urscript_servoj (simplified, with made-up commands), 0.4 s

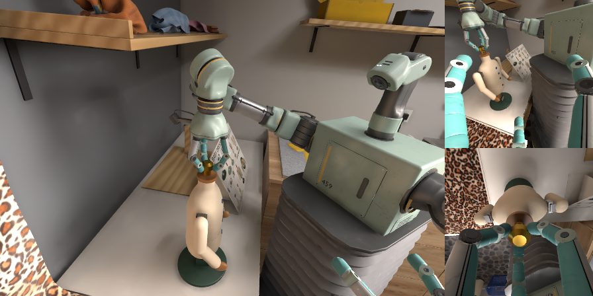R joints 110 38 -77 103 -123 142 -2, 440 -180 407, 0 0 -100, -95 -31 0, 28, tips 0 -21 146, 20 11 146, -19 11 146. L joints 36 56 -12 107 -61 102 -155, 353 215 405, -28 -96 -7, -90 23 37, 142, tips 0 82 147, 71 -41 147, -71 -41 147. Torso joints 325. Base. Camera 670 281 731, -45 -76 -47, -88 47 8
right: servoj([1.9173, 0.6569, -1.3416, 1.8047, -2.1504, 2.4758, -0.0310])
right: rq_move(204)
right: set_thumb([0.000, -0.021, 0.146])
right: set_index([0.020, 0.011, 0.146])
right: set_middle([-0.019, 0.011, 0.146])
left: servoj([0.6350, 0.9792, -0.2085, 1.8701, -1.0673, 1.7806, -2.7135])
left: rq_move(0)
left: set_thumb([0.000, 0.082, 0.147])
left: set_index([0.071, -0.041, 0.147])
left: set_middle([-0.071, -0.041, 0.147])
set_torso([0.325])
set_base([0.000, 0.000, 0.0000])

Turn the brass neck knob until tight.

right: servoj([1.8873, 0.6535, -1.2920, 1.8065, -2.2178, 2.5471, 0.9501])
right: rq_move(230)
right: set_thumb([0.000, -0.011, 0.141])
right: set_index([0.005, 0.004, 0.139])
right: set_middle([-0.006, 0.003, 0.139])
left: servoj([0.6360, 0.9793, -0.2084, 1.8703, -1.0668, 1.7804, -2.7123])
set_base([0.000, 0.000, -0.0001])
